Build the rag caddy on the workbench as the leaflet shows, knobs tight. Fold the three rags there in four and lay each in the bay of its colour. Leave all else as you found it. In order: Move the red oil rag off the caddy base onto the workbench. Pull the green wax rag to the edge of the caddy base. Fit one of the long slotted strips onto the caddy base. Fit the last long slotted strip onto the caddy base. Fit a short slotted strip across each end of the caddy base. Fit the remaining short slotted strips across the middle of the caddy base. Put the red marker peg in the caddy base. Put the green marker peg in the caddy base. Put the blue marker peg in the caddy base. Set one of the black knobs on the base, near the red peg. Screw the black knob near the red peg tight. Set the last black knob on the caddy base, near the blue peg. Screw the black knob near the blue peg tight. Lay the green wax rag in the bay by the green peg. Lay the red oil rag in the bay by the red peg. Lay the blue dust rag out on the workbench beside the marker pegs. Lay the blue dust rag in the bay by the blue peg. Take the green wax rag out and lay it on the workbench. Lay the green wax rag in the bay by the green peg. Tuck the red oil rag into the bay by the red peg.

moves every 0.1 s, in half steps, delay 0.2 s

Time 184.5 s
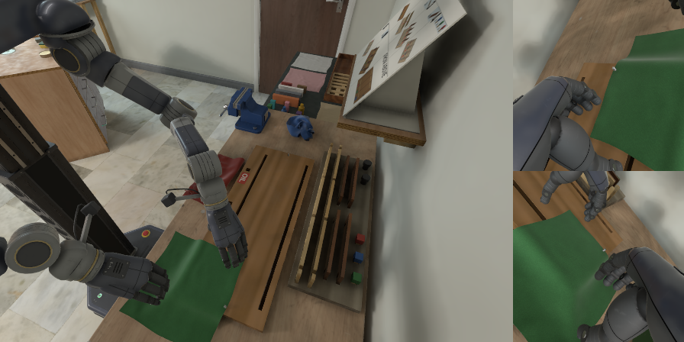C548 R439649298500600500600500499064t515508624i521586625m504586625r487586622l472589609e354572252 L480661324500600500456500590079t515501624i521406626m504406626r487406622l472404607e438618418

L500502497
Rl500501500
hold
hold
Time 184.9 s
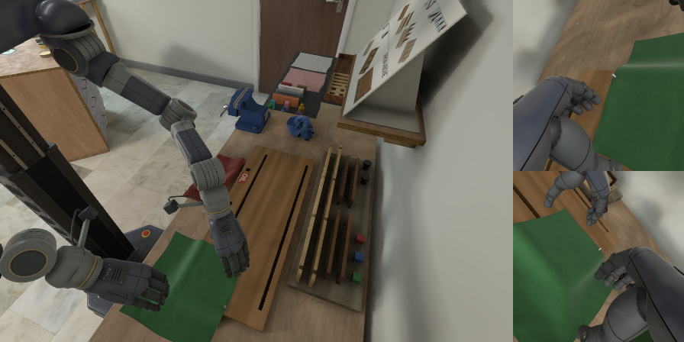C548 R439649297500600500600500500064t515507624i521586625m504586625r487586622l472589609e353572251 L481662321500600500458500591080t515501624i521406626m504406626r487405622l472404607e438618416

hold
L499504501t500499500r500502500l500502501
L499512501t501494501i500502501m500501500r500505500l500504502
L499516499t500497500i500502500m500503500r500503500l500502501
L499514499t500497500i500503500m500505500r500505500l500504501
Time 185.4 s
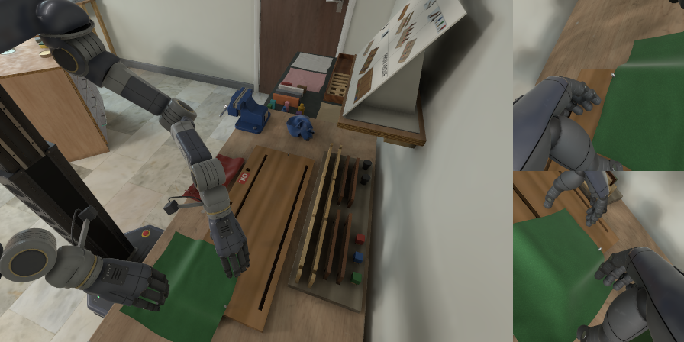C548 R439649297500600500600500500064t515507624i521586625m504586625r487586622l472589609e353572251 L481663321500600500458500591078t515499625i521406626m504406626r487408622l472407608e438618416

L497514500t500498499l500503501
L497514500t500497500i500503500m500505500r500505500l500505501
L499514499t500496500m500505500
L499514499t500495500i500503500
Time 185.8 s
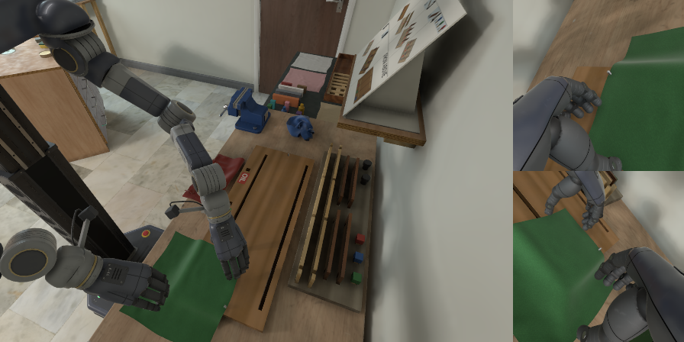C548 R439649297500600500600500500064t515507624i521586625m504586625r487586622l472589609e353572251 L481667320500600500457500591069t515495624i521410626m504412626r487413622l472411609e437619415

Li500503500
Lt500498500
Li500503500
Lt500497500i500500499m500501500
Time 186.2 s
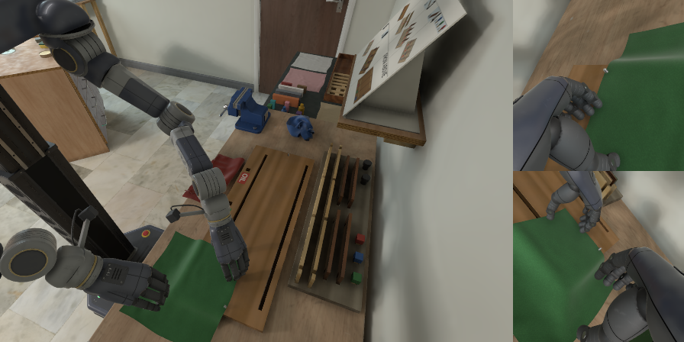C548 R439649297500600500600500500064t515507624i521586625m504586625r487586622l472589609e353572251 L481669320500600500458500591061t515491624i521414626m504415626r487415622l473414609e436619414

Lt500492500i500502500m500502500
Lt500501500i500501500m500500499
L499500501m500499500
L499502501m500499500
L497504503
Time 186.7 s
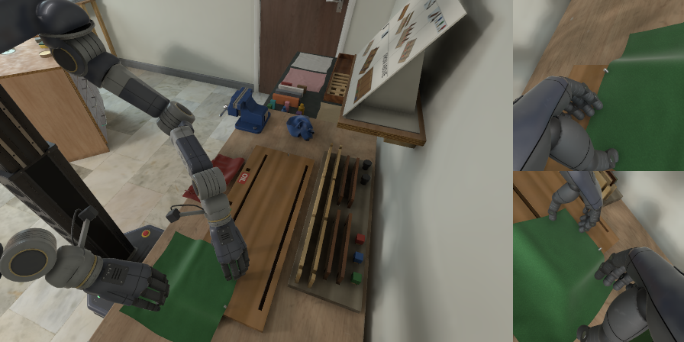C548 R439649297500600500600500500064t515507624i521586625m504586625r487586622l472589609e353572251 L481669320500600500458500591058t515489625i521415626m504416625r487415622l473414609e436619414

L497504503
L499502504
L497502503
L499502501
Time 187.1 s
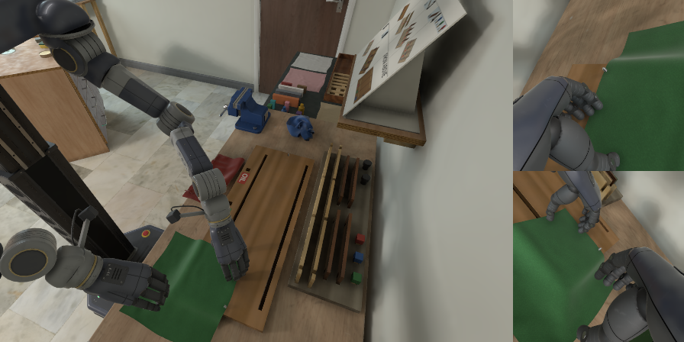C548 R439649297500600500600500500064t515507624i521586625m504586625r487586622l472589609e353572251 L481670320500600500458500591060t515491624i521416626m504416625r487415622l473414609e436620414

hold
L500500503
L499502504
L499502504
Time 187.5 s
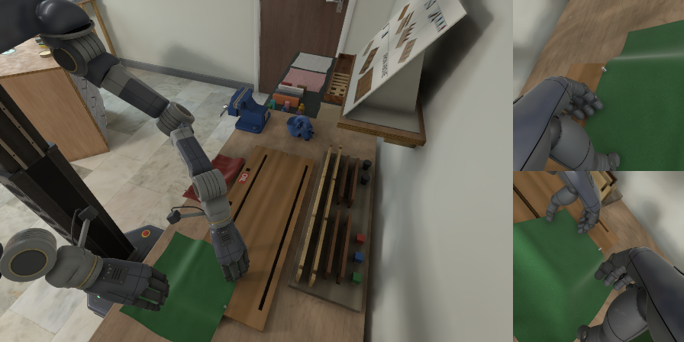C548 R439649297500600500600500500064t515507624i521586625m504586625r487586622l472589609e353572251 L481670320500600500458500591060t515491624i521416626m504416625r487415622l473414609e436620414

L502500507
L508502509501500501500
L511502512
L514504515
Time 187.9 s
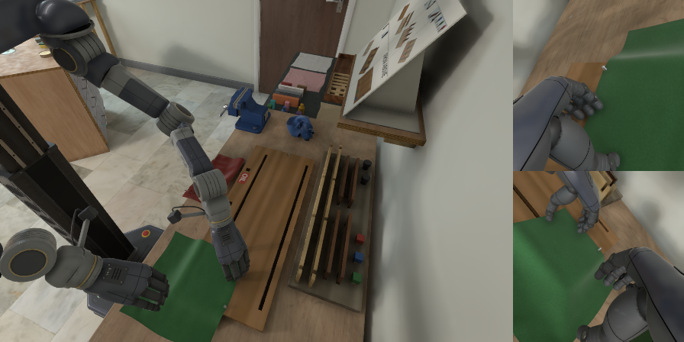C548 R439649297500600500600500500064t515507624i521586625m504586625r487586622l472589609e353572251 L482671321500600500458500591060t515491624i521416626m504415625r487415622l473414609e436620414

L514504518500500500500
L515504519
L514504518m499502500
L515504516
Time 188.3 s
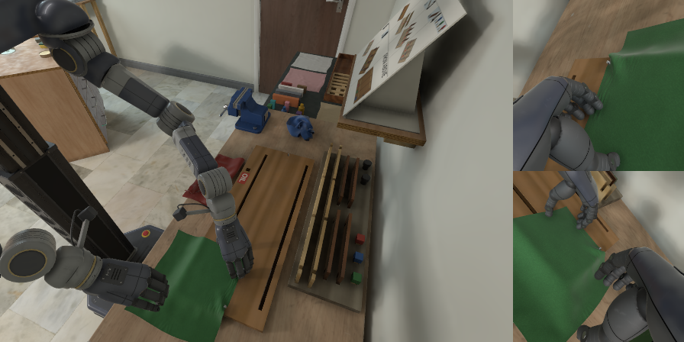C548 R439649297500600500600500500064t515507624i521586625m504586625r487586622l472589609e353572251 L485671323500600499458501591060t515491624i521415626m505414625r487415622l473414609e436620415

L517504517m499502500
L514504518
L511504515t499501500
Lt498502500i499502500m500500501
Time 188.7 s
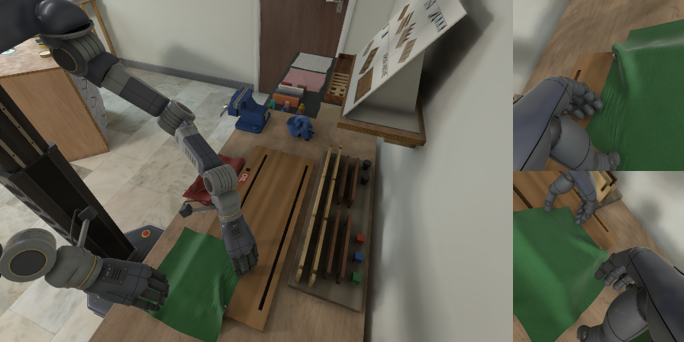C548 R439649297500600500600500500064t515507624i521586625m504586625r487586622l472589609e353572251 L488671325500600500458500591058t516489624i521415626m504416625r487415622l473414609e437619415

L503504508m500499500
Lt498503500
hold
Lt497504500
Li499502499
L502506507
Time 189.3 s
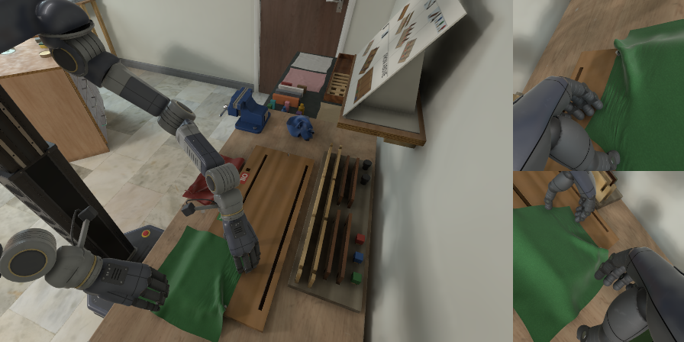C548 R439649297500600500600500500064t515507624i521586625m504586625r487586622l472589609e354572252 L489671325500600500458500591058t516489625i521416625m504416625r487415622l473414609e437619416

Lt497504499
L499508507t497505499
L500508506t499499500i501503501m500501500r500508500l500507500
Lt500493500i501505501m500502500
L500508503t500486499i500508500m500504500
Lt501481497i500512499m500506499r500503500l500502500
L500510503t501482497i499513498m500507499r500503500l500503500
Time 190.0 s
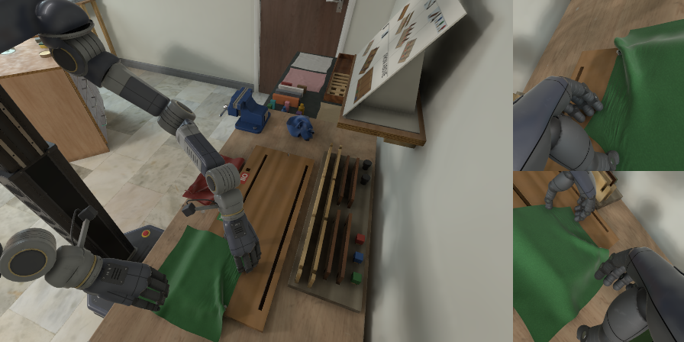C548 R439649297500600500600500500064t515507624i521586625m504586625r487586622l472589609e354572251 L489671325500600500458500591052t515485624i521418625m504417625r487422622l473420609e437619415

L500508503t501491499i500512499m500506500r500505500l500505500
L499508504t500498500m500505500r500506500l500506500
L499510504t499503501r500506500l500505500
L499510504t499504501i499506500r500503500
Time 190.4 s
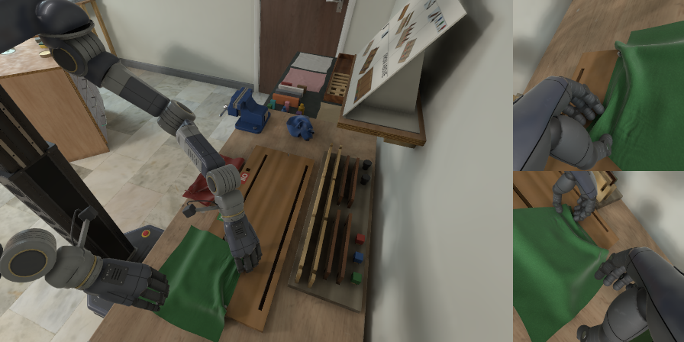C548 R439649297500600500600500500064t515507624i521586625m504586625r487586622l472589609e353572251 L489671324500600499458501591027t516467622i521425625m504425624r487426622l472425609e437618414

L499510504t499507502i499503500m500500501r500499500l500499500
L499510504t499508502i500501500m500500501r500497500l500497500
L499512504t500507502r500497500
L500512503t500501501r500503500l500503500
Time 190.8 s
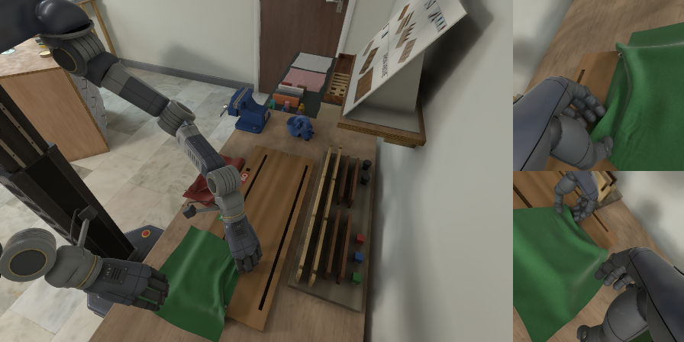C548 R439649297500600500600500500064t515507624i521586625m504586625r487586622l472589609e354572252 L490671324500600499458501591030t515472623i521428625m504427625r487429622l472427609e437618413

Lt500494499i499503500m500502499
L500512503t501487497i499507499m500504499
Lt501483495i499509498m500505499
L502510504t501487496i499509498m500505499r500502500l500502500
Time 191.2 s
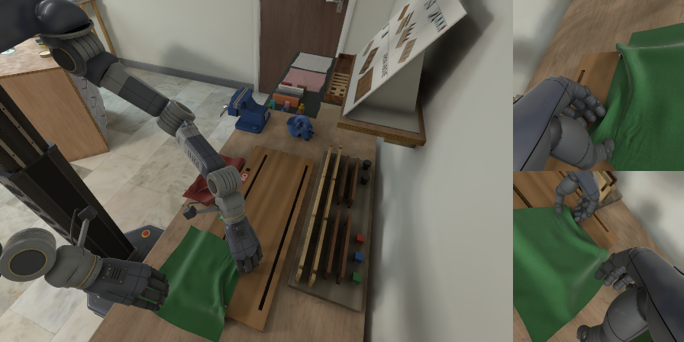C548 R439649297500600500600500500064t515507624i521586625m504586625r487586622l472589609e354572252 L490671323500600499458501591027t515471623i521428625m504428625r487431622l472429609e438617412

L500510506t501492498i500508499m500504499r500503500l500503500
L500508506i500508499
L500510506t500498500m500502500r500502500l500503500
L499510504t500498500i499507499m500503500r500502500l500503500
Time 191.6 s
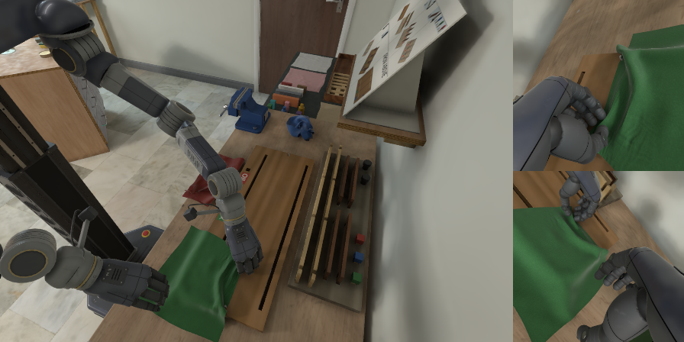C548 R439649297500600500600500500064t515507624i521586625m504586625r487586622l472589609e353572251 L490671322500600499458501591006t517455619i521434624m504434624r487434622l472432609e438617412

L499510504t500497499i499507499r500503500
L500510506t500497499i499507499m500503500r500503500l500502500
L500510506t500496499i500507499l500502500
L502510504r500502500
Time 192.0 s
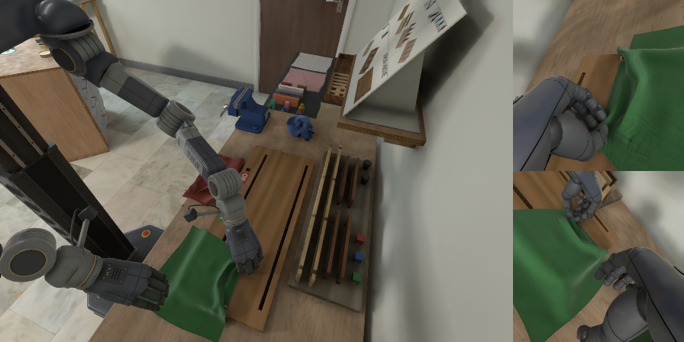C548 R439649297500600500600500500064t515507624i521586625m504586625r487586622l472589609e354572251 L491671321500600499458501591002t517454619i521437624m504437624r487437622l472435610e438617411

Lt500495499i500507499m500502500r500502500l500502500
L500512506i499507498m500502500l500502500
Lt500494498m500503500r500502500l500502500
Li499508498l500502500
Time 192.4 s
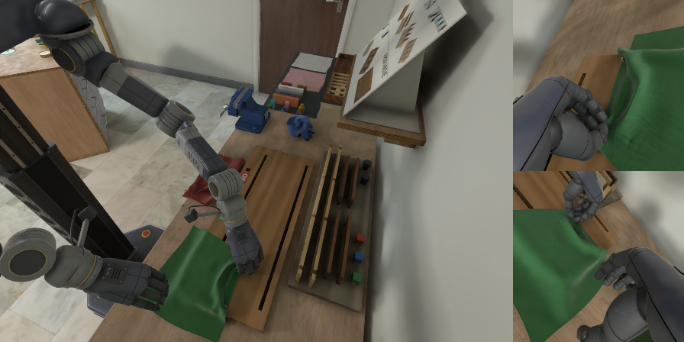C548 R439649297500600500600500500064t515507624i521586625m504586625r487586622l472589609e354572252 L491671321500600499458501591000t517454620i521439624m504440624r487440622l472438609e438616410

L500512506t500493497
Lr500501500
Lt500492497i500508498m500502499r500501500l501501500
L499510507
Lr500501500
Li499509498l500501500
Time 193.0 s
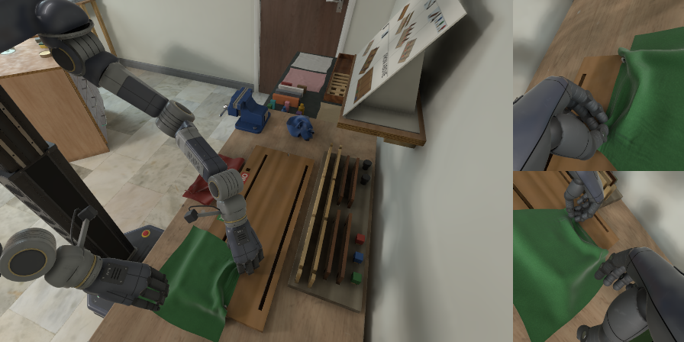C548 R439649297500600500600500500064t515507624i521586625m504586625r487586622l472589609e354572252 L491671321500600499458501591000t517455621i521439625m504441624r488442622l472440609e438616410

Lt500491497
Li499509497r500501500
R499498501 Lm501502500
R496500499500498500500 L497504503t500490496i500510497r500501500l500501500
R493500493500494500500 L496494502m500503499
R487500488500492500500 L494482498r500501500
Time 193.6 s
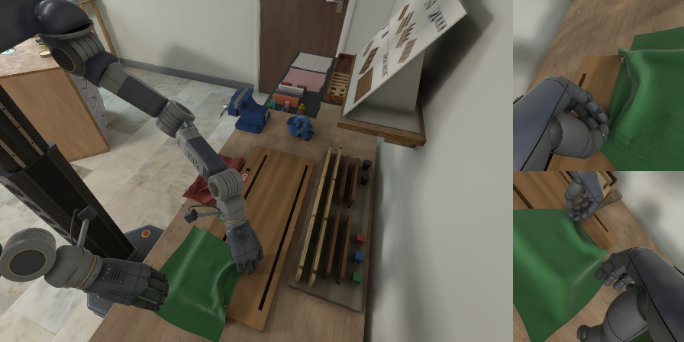C548 R439649297500600500600500500064t515507624i521586625m504586625r487586622l472589609e353571251 L491671321500600499458501591000t517454621i521439625m504442624r488443622l473441609e438616410

R484498485500492500500e484476499 L494468495503500500500t501490496m500503499l500501500
R482498487503492500500e484472499 L492462491r500501500
R484498488501492499500 L489464488i499510497
R488498489500492500500 L489468485
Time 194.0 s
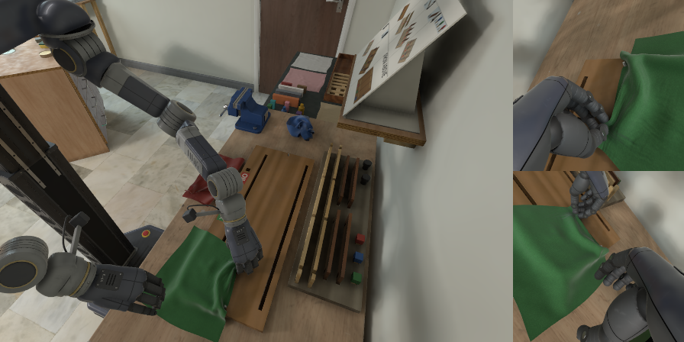C548 R436649293500600500600500506064t515507624i521586625m504586625r487586622l472589609e349567251 L490667319500600501458499591000t516454621i522440625m504443624r488444622l472442609e439614409

R491498492500494500500 L492468482r500501500l500501500
R493498493500494500500 L492470479i499511496m500503499
R493500496500494500500 L490474478t501489495
R493500496500496500500 L490472478
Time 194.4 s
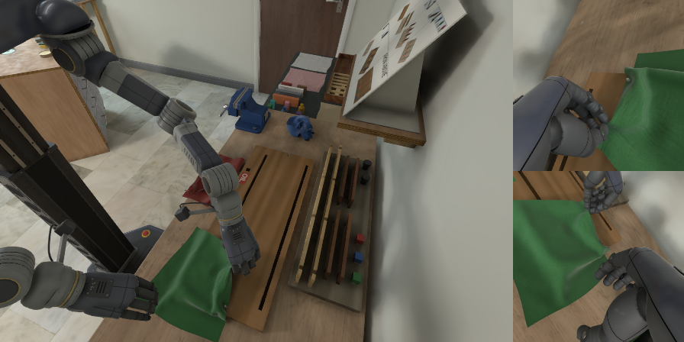C548 R434649291500600501599500511064t515507624i521586625m504586625r487586622l472589609e347563251 L489660315500600501458499591000t516454621i522440625m504443624r488445622l472443609e440611406

R493500496500496500500 L492472479
R494498498500494500500 L490472481
R494498498 L492472482
R496498499500496500500 L491470486
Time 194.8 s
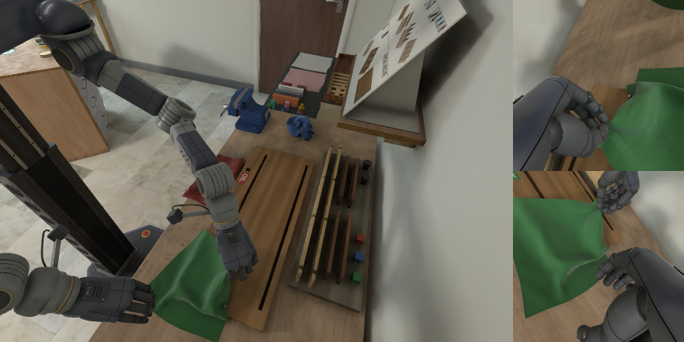C548 R433649289500600501599500515064t515507624i521586625m504586625r487586622l472589609e346560252 L487654310500600501458499591000t516454621i522440625m504443624r488446622l472444609e441608402

L491466489
R497500503 L493464493
L493464499
L494470500
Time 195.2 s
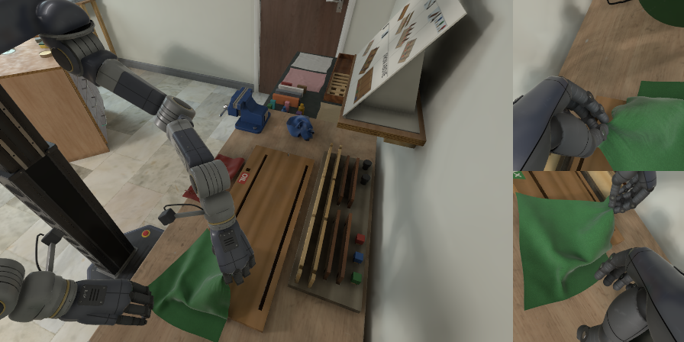C548 R432649288500600501598500518064t515507624i521586625m504586625r487586622l472589609e346559252 L485647306500600501458499591000t516454621i522440625m504443624r488446622l472444609e442605400

L494480500
L496490502
hold
hold
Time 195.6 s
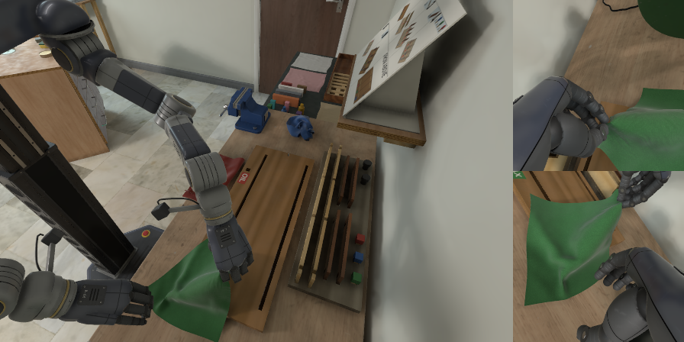C548 R432649288500600501598500518064t515507624i521586625m504586625r487586622l472589609e346559252 L484642306500600501458499591000t516454621i522440625m504443624r488446622l472444609e443604399

hold
hold
R499498504 L499498504
hold
hold
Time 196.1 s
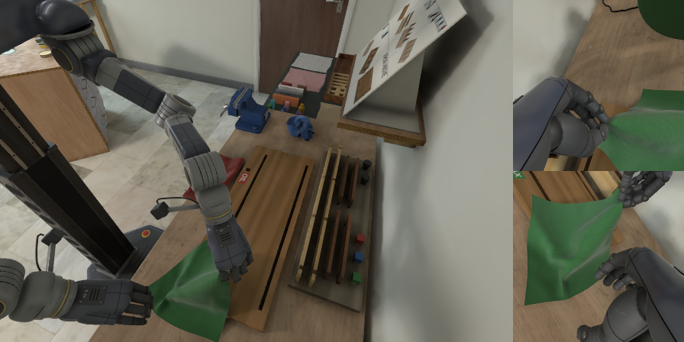C548 R432649288500600501598500517064t515507624i521586625m504586625r487586622l472589609e346559252 L484642306500600501458499591000t516454621i522440625m504443624r488446622l472444609e443604400

hold
L501498511
L505500518e505498512
L510504528
L513504533
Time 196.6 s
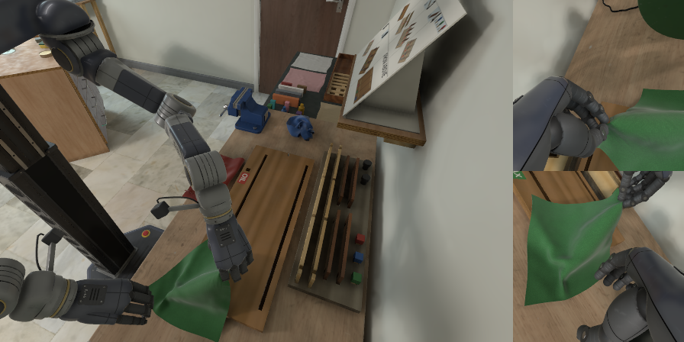C548 R432649289500600501598500518064t515507624i521586625m504586625r487586622l472589609e346559252 L485642307500600501458499591000t516454621i522440625m504443624r488446622l472444609e443604401

L512504535
L512504535
L513504533
L513504533
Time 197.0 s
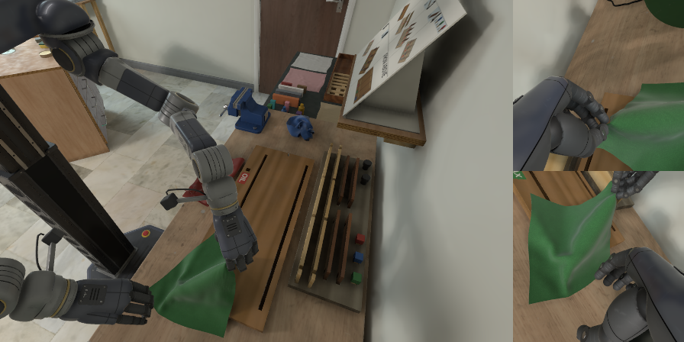C548 R432649289500600501598500518064t515507624i521586625m504586625r487586622l472589609e346559252 L488643313500600501458499591000t516454621i522440625m504443624r488446622l472444609e444606406

L513506533
L513508533
L516508533497498500500
L517508532
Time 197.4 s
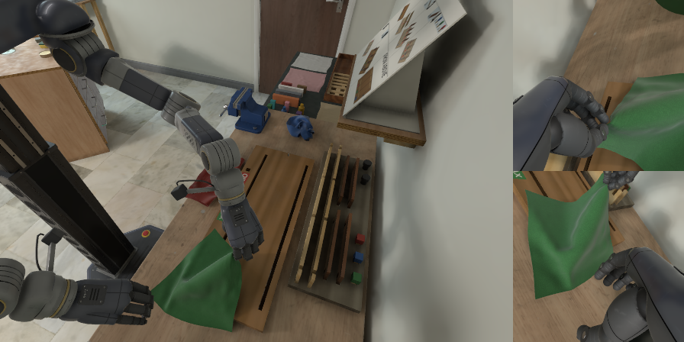C548 R432649289500600501598500518064t515507624i521586625m504586625r487586622l472589609e346559252 L491645320500600501458499591000t516454621i522440625m504443624r488446622l472444609e444608411

L516510530500500500500
L517512529
L519514527
L517514526e502500513
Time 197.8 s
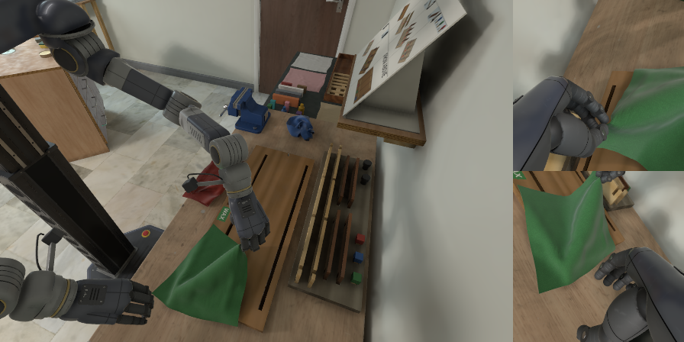C548 R432649289500600501598500518064t515507624i521586625m504586625r487586622l472589609e346559252 L495647327500600500457500590000t516454621i522440625m504443624r488446622l472444609e443610415

L517516526e502500513
L519516527e500500508
L518516524
L518516524
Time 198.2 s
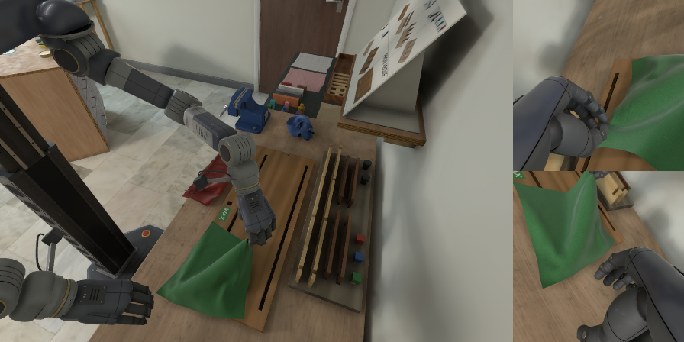C548 R432649289500600501598500517064t515507624i521586625m504586625r487586622l472589609e346559252 L499650331500600500457499590000t516454621i522440625m504443624r488446622l472444609e444610417

L518516524
L518516524
L518518524
L520518523
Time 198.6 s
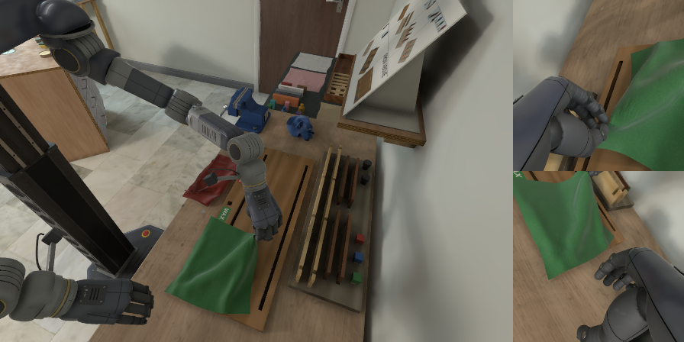C548 R432649289500600501598500518064t515507624i521586625m504586625r487586622l472589609e346559252 L503654336500600500457499590000t516454621i522440625m504443624r488446622l472444609e443610418

L518518522
L520516520
L520518520
L521518519
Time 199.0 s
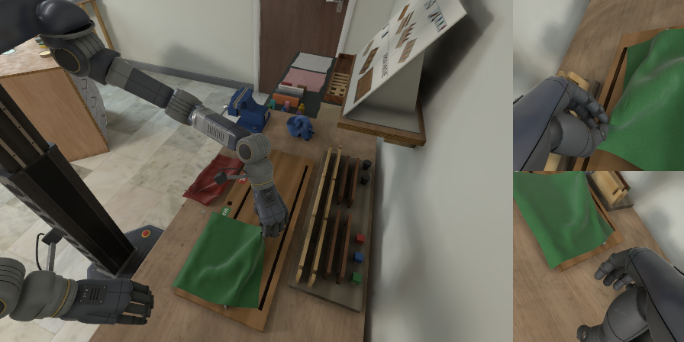C548 R432649289500600501598500518064t515507624i521586625m504586625r487586622l472589609e346559252 L508658341499600500457499590000t516454621i522440625m504443624r488446622l472444609e443611419

L522518517
L522518517
L521518516
L519518514
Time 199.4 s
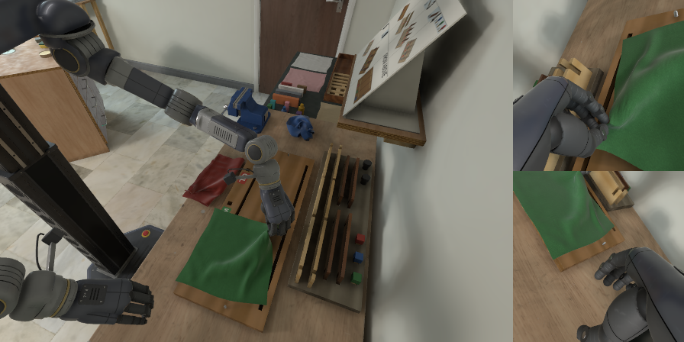C548 R432649289500600501598500518064t515507624i521586625m504586625r487586622l472589609e346559252 L514663345499600500457499590000t516454621i522440625m504443624r488446622l472444609e444609416

L516514512
L510510509
hold
hold
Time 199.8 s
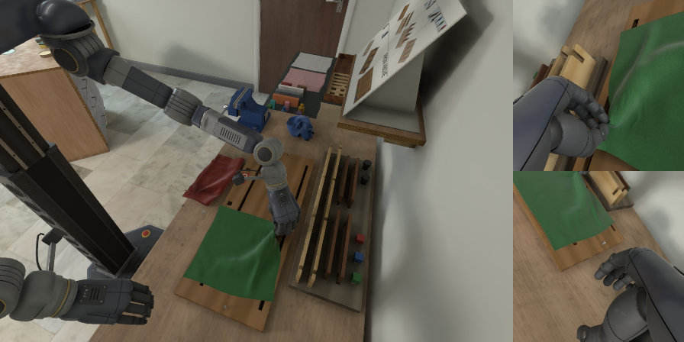C548 R432649289500600501598500518064t515507624i521586625m504586625r487586622l472589609e346559252 L518667347499600500457500590000t516454621i522440625m504443624r488446622l472444609e445606412

hold
hold
L499502504
L499508501t501490496i499510497
L499508499t500492497i499509497
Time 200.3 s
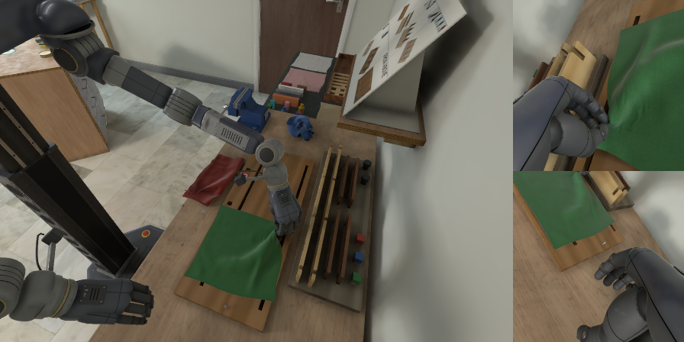C548 R432649289500600501598500518064t515507624i521586625m504586625r487586622l472589609e346559252 L519668348500600500457499590000t516454621i522440625m504443624r488446622l472444609e445606412

L499506499t500493497i499508497m500502499
Lt500497499i499507498m500501500r500499500l500499500
L497500503t499507501i499501499m500497501r500495500l500495500
Lt499514503i499498500m500495501r500492500l500494500
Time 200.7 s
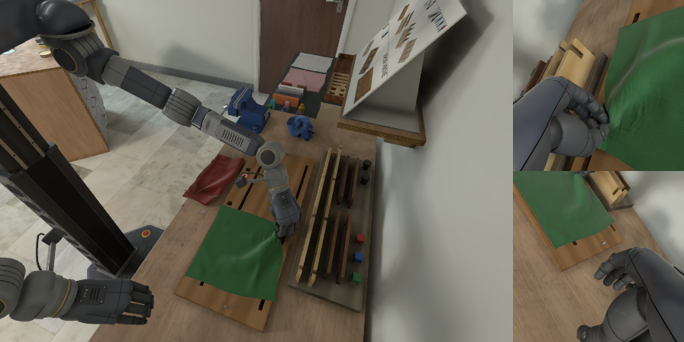C548 R432649289500600501598500518064t515507624i521586625m504586625r487586622l472589609e346559252 L519670347500600500457499590000t516454622i522440625m504443624r488446622l472444609e445605410

Lt499514503l500493500
L496498502t499508501
Lt500505500i500497500m500497500r500497500l500496500
Lt500503500i500497500r500497500l500497500
